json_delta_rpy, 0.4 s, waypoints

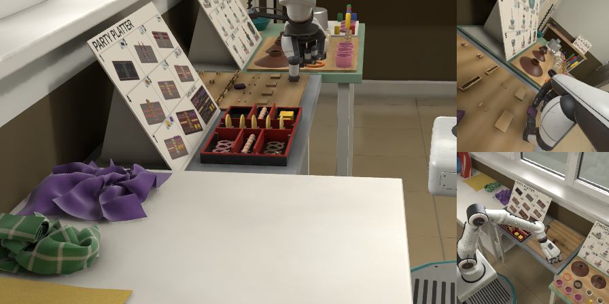R 550 -303 739, -1 -1 -100, 12 -99 1, 13, tips 24 42 155, 25 90 157, 9 62 99, -14 58 88, -31 56 80. Base. Camera 169 1582 1266, 27 -89 -35, -96 -28 -4

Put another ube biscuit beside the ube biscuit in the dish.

{"arm": {"position": {"x": 0.0, "y": 0.4, "z": 3.1}, "thumb": {"thumb_x": 0.2, "thumb_y": 0.2, "thumb_z": 0.1}, "index": {"index_x": -0.8, "index_y": 0.7, "index_z": -0.1}, "middle": {"middle_x": 0.0, "middle_y": -0.2, "middle_z": 6.4}, "ring": {"ring_x": 0.0, "ring_y": -0.1, "ring_z": 4.7}, "little": {"little_x": 0.9, "little_y": -0.3, "little_z": 3.9}}}
